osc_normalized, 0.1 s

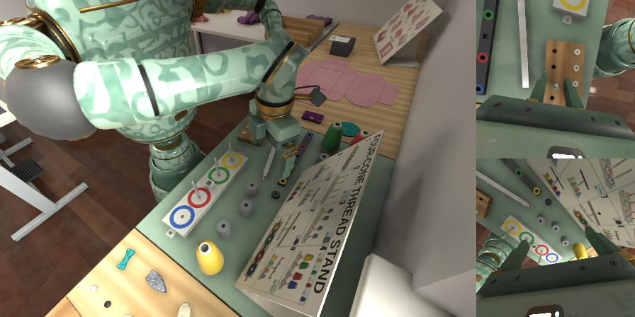R 528 -70 243, 0 -1 -100, 86 -51 0, 110. L 346 243 82, 0 -46 -89, -100 1 0, 32. Base. Camera 668 -369 604, -41 52 -75, 83 56 -6

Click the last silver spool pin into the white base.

[0.000, 0.000, 0.000, 0.000, 0.000, 0.000, -1.00, 0.000, 0.000, 0.000, 0.000, 0.000, 0.000, 1.00, 0.000, 0.000, 0.000]
